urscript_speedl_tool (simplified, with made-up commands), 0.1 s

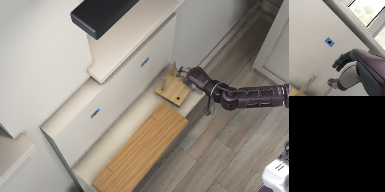R 142 1383 709, -50 75 43, -57 -66 48, 26, tips 13 20 105, 20 59 106, 5 59 105, -8 34 56, -18 33 50. Base. Camera 1569, 0 91 42, 100 0 0

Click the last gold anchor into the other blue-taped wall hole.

speedl(in_tool([-0.149, -0.076, 0.092, 0.68, 0.00, -0.02]), a=5)
rq_move(173)
set_thumb([0.000, 0.000, 0.000])
set_index([0.000, 0.000, 0.000])
set_middle([0.000, 0.000, 0.000])
set_ring([0.000, 0.000, 0.000])
set_little([0.000, 0.000, 0.000])
set_base([0.000, 0.000, 0.00])
